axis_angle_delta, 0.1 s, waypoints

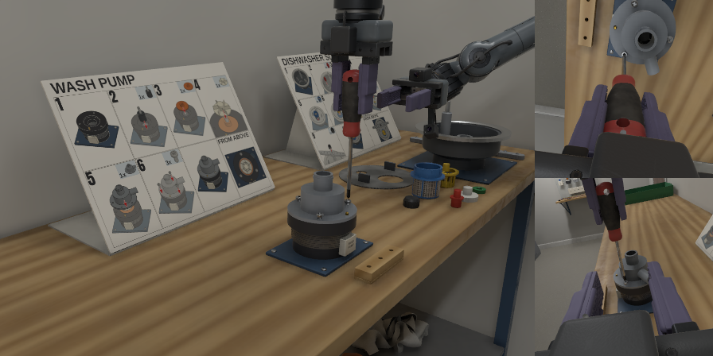R 416 -186 217, 0 100 -6, 100 0 0, 46. L 399 -3 238, 0 0 -100, 100 0 0, 33. Base. Camera -4 689 374, 61 -73 -31, -77 -64 0

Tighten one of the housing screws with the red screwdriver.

right position: 0.0 0.0 0.0; rotation: -0.61 -0.69 0.38 0.8
left position: 0.0 0.0 0.0; rotation: 0.00 -0.01 1.00 28.5; gripper: 0.0
base: 0.0 0.0 0.0
